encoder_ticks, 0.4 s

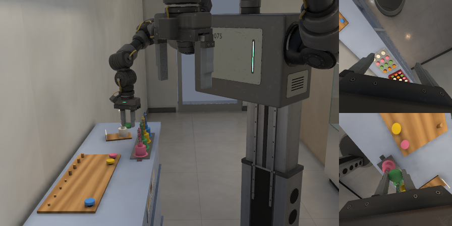R joints 80 109 -110 128 -64 -15 -102, 171 -559 159, 1 0 -100, 45 -89 0, 34. L joints 137 15 -133 78 -75 50 142, 576 236 525, 0 0 -100, 0 100 0, 110. Torso joints 906. Base. Camera 1051 741 657, -63 -73 -28, -75 66 -3
2956,3293,797,3505,1324,1877,885,34,3608,2216,534,2931,1197,2613,3662,110,906,0,0,2048

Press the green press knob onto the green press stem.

2945,3475,783,3477,1353,1916,675,26,3606,2213,532,2926,1196,2615,3659,110,905,0,0,2048
